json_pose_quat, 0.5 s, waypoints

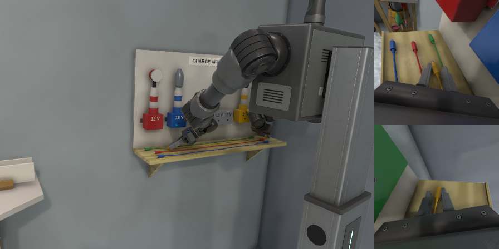R 557 -545 19, 17 -79 -59, -98 -21 -1, 22. L 640 88 18, 47 66 -59, 81 -58 0, 25. Base. Camera -493 957 446, 75 -63 -22, -63 -77 6
{"right": {"position": [0.557, -0.545, 0.019], "rotation": [0.284, 0.692, -0.562, 0.353], "gripper": 0.022}, "left": {"position": [0.640, 0.088, 0.018], "rotation": [0.209, -0.792, -0.408, -0.404], "gripper": 0.025}, "base": [0.000, 0.000, 0.000]}

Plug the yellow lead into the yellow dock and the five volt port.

{"right": {"position": [0.557, -0.548, 0.015], "rotation": [0.286, 0.692, -0.561, 0.354], "gripper": 0.000}, "left": {"position": [0.640, 0.092, 0.014], "rotation": [0.208, -0.792, -0.407, -0.404], "gripper": 0.000}}
